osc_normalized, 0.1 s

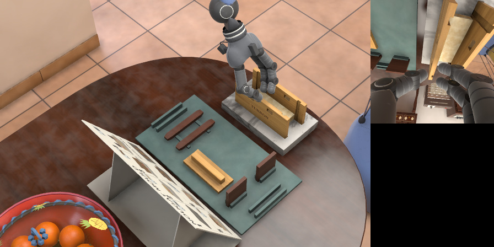R 740 17 162, -22 48 -85, -90 -44 -1, 17, tips 0 -20 176, 15 20 177, -15 19 178. Camera 1318 982 1469, -21 -58 -79, -92 39 -5

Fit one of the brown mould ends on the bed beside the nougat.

[0.026, 0.043, -0.005, -0.026, -0.048, 0.104, 0.74, 0.000, 0.000, 0.000, 0.000, 0.000, 0.000, 0.000, 0.000, 0.000]
